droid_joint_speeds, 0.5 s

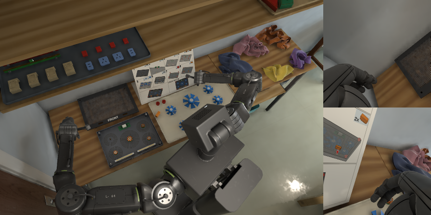R joints 33 79 -62 103 36 -76 113, 414 -512 93, 0 0 -100, 25 -97 0, 34, tips 13 16 104, 20 63 105, 5 63 105, -8 34 55, -18 33 50. L joints 113 56 -123 95 85 -42 28, 599 277 284, 0 0 -100, -97 26 0, 81, tips 13 10 103, 18 -89 104, 3 -90 105, -11 -90 102, -24 -88 86. Torso joints 762. Base. Camera 11 319 1362, 31 -36 -88, -71 -71 4

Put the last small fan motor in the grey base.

[-0.02, -0.02, 0.08, -0.40, 0.24, -0.09, 0.19, 0.55, 0.000, 0.000, 0.000, 0.000, 0.000, 0.000, 0.000, 0.000, 0.000, 0.000, 0.000, 0.000, 0.000, 0.000, 0.000, 0.00, 0.00, 0.00, 0.00, 0.00, 0.00, 0.00, 0.00, 0.000, 0.000, 0.000, 0.000, 0.000, 0.000, 0.000, 0.000, 0.000, 0.000, 0.000, 0.000, 0.000, 0.000, 0.000, 0.000, 0.000, 0.000, 0.000]
